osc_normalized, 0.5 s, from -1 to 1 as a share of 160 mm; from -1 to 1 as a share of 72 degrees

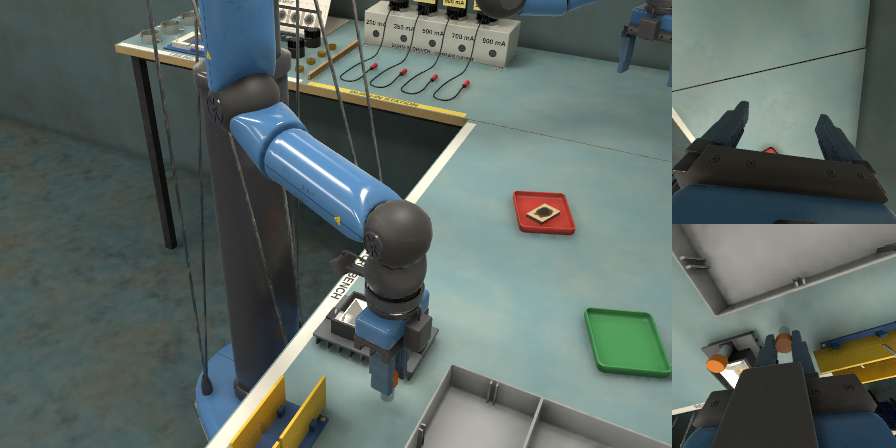R 363 -313 62, 0 0 -100, -5 -100 0, 23. L 457 547 204, 4 2 -100, 96 -28 4, 94. Base. Camera 634 -848 712, -45 69 -57, 83 55 0

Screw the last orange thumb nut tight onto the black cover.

[-0.460, 0.299, 0.224, 0.003, -0.001, 0.200, 1.00, 0.000, 0.000, 0.000, 0.000, 0.000, 0.000, -1.00, 0.000, 0.000, 0.000]
